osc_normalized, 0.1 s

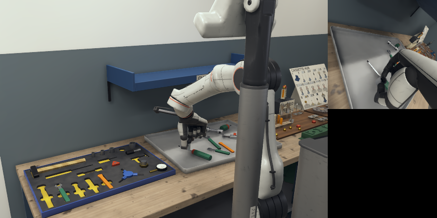R 602 -70 876, 1 -4 -100, 66 -75 4, 10, tips 24 43 154, 25 87 156, 9 63 89, -14 60 80, -31 60 72. Base. Camera -508 544 1436, 87 -39 -29, -41 -91 -1

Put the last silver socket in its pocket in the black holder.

[0.082, 0.122, 0.001, -0.001, -0.003, 0.040, 1.00, 0.000, 0.000, 0.000, 0.000, 0.000, 0.000, 0.000, 0.000, 0.000, 0.000, 0.000, 0.000, 0.000, 0.000, 0.000, 0.000, 0.000, 0.000]
